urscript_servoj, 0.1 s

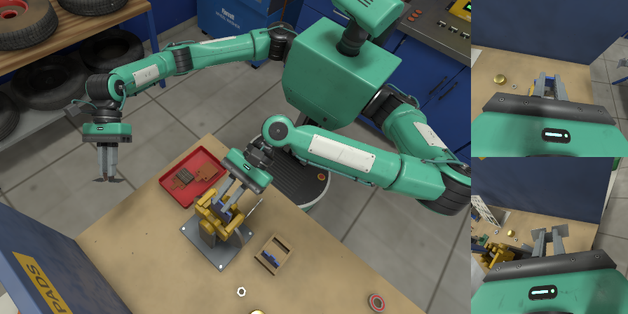R joints 83 34 -53 64 -91 62 -1, 856 -220 293, 60 59 -54, 52 -80 -29, 14. L joints 117 24 -99 95 -118 73 77, 730 58 337, 82 0 -58, -1 -100 0, 17. Torso joints 501. Base. Camera 902 182 909, -43 -28 -86, -66 74 9
servoj([1.4545, 0.5864, -0.9315, 1.1157, -1.5955, 1.0871, -0.0182]) # right
rq_move(222) # right
servoj([2.0502, 0.4259, -1.7361, 1.6574, -2.0605, 1.2666, 1.3387]) # left
rq_move(214) # left
set_torso([0.501])
set_base([0.000, 0.000, 0.0000])

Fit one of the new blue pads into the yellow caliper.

rq_move(255) # right
servoj([2.0427, 0.4077, -1.7318, 1.6409, -2.0602, 1.2656, 1.3452]) # left
rq_move(255) # left
set_base([0.000, 0.000, 0.0001])
